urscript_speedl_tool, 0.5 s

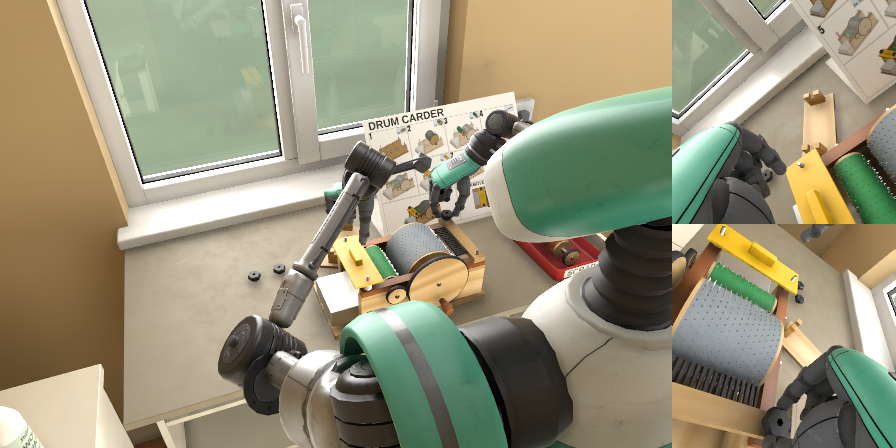R 210 667 933, 1 100 2, -100 1 -6, 13, tips 14 27 125, 15 66 126, 7 45 69, -9 41 63, -22 40 56. L 8 602 801, -2 100 -2, 32 -1 -95, 35, tips 15 -12 124, 15 -81 125, 7 -43 74, -10 -41 66, -21 -39 60. Base. Camera 1655, -3 59 80, 100 5 0

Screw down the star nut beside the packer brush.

speedl(in_tool([0.000, 0.000, 0.000, 0.00, 0.00, 0.00]), a=5) # right
rq_move(225) # right
set_thumb([-0.034, 0.005, 0.000]) # right
set_index([0.032, -0.003, -0.001]) # right
set_middle([0.000, 0.000, 0.000]) # right
set_ring([0.000, 0.000, 0.000]) # right
set_little([0.000, 0.000, 0.000]) # right
speedl(in_tool([0.000, 0.000, 0.000, 0.00, 0.00, 0.00]), a=5) # left
rq_move(162) # left
set_thumb([0.000, 0.000, 0.000]) # left
set_index([0.000, 0.000, 0.000]) # left
set_middle([0.000, 0.000, 0.000]) # left
set_ring([0.000, 0.000, 0.000]) # left
set_little([0.000, 0.000, 0.000]) # left
set_base([0.000, 0.000, 0.000])
